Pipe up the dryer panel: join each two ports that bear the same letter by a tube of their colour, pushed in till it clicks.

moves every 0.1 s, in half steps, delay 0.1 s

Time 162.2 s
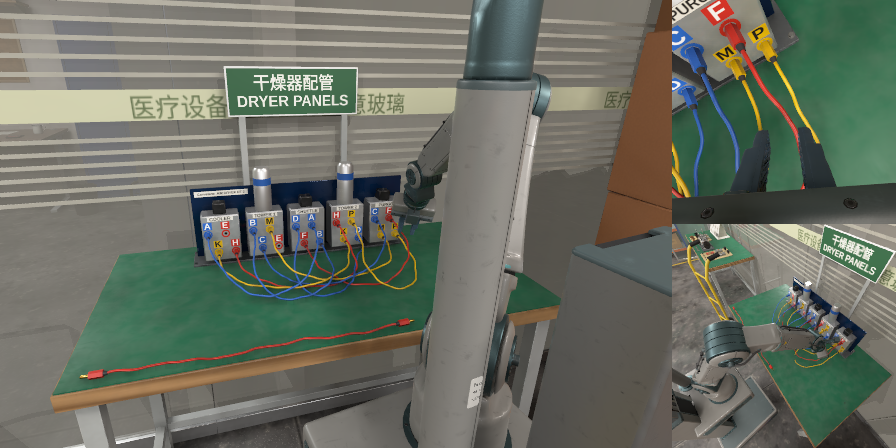C521 R554611512501586551597512478024e566510412

R482516389497552495500e404464437
R482518387497554495500e429474444
R481520381495556495500
R480522378495556495500
R480522376495556495500
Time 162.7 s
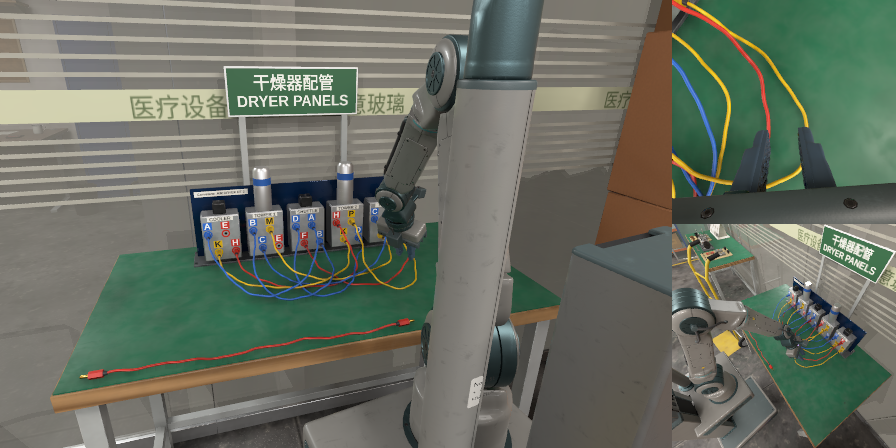C521 R549616480529586541574508433024e548502396

R480522376493558495500
R478522378492558497500
R478520386492552497500
R482518399492546497500
R484514420492538499500
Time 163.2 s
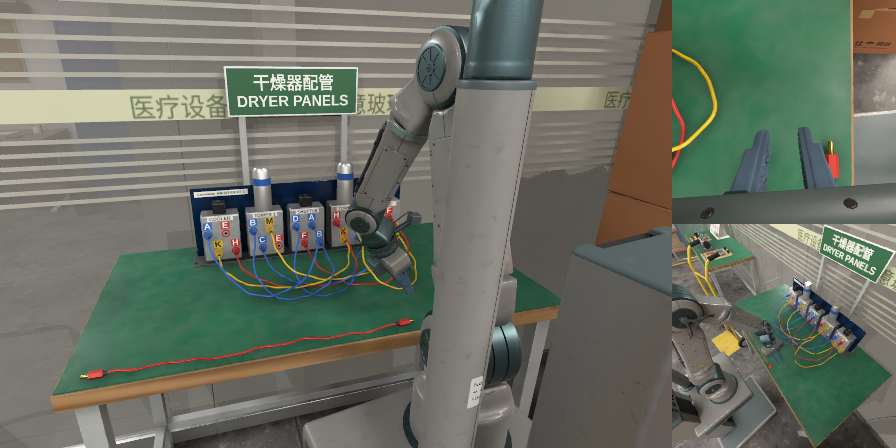C521 R545620451546587521537503407024e544501390

R488510443494526499500
R492506466496514499500
R496502487498506500500
hold
hold
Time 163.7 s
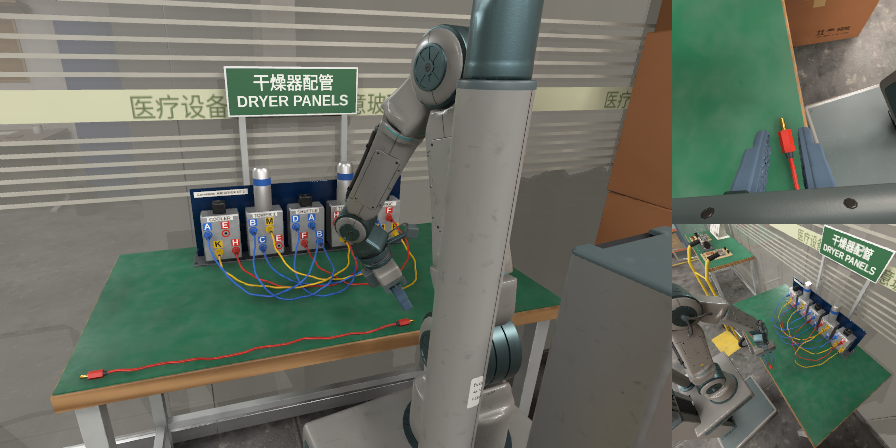C521 R543622440549587510520500402024e543501389

R498520500496500499503
R496538499494500499500
R496544499
R498538498496500499500
R500532498
